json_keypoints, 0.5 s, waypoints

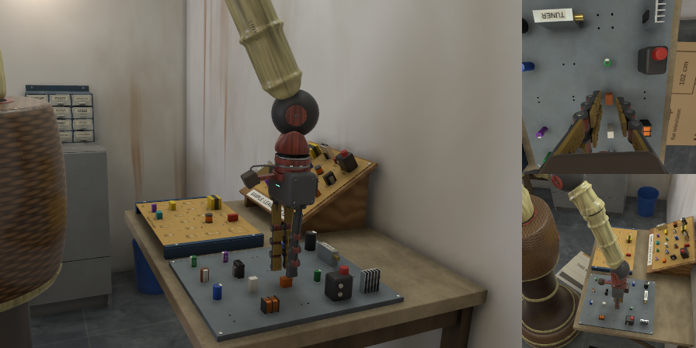R 460 -412 47, 0 0 -100, -31 -95 0, 25. Camera -152 -984 412, 67 71 -23, 73 -68 4
{"arm": {"points": [460.5, -411.6, 167.2, 467.6, -390.3, 47.2, 453.4, -433.4, 47.3]}}

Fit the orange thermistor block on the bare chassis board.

{"arm": {"points": [461.4, -411.8, 144.3, 465.1, -399.1, 24.3, 456.9, -424.2, 24.3]}}
